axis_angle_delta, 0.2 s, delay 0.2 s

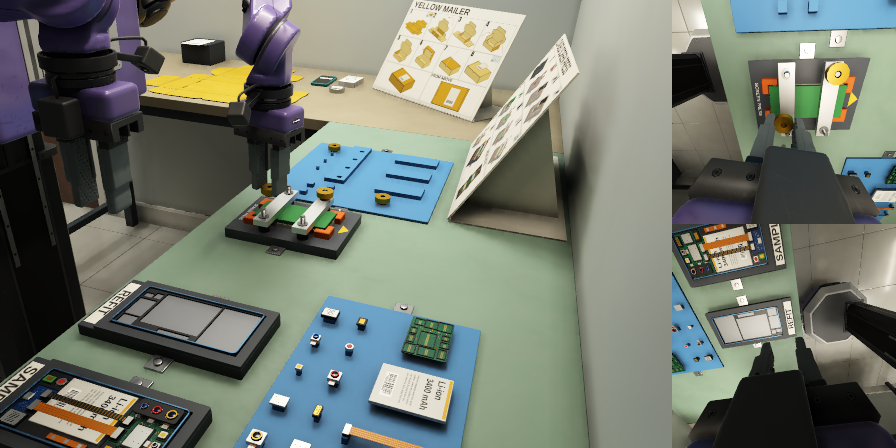R 381 -268 156, 0 0 -100, -100 0 0, 33. L 451 6 77, -1 0 -100, 98 -21 -1, 27. Base. Camera 785 -702 411, -27 85 -46, 95 32 4

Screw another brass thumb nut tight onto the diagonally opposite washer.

right position: -0.1 0.0 0.0; rotation: 0.94 -0.33 -0.10 0.1
left position: 0.5 -3.4 0.2; rotation: -0.01 -0.05 1.00 18.9; gripper: 0.0
base: 0.0 0.0 0.0
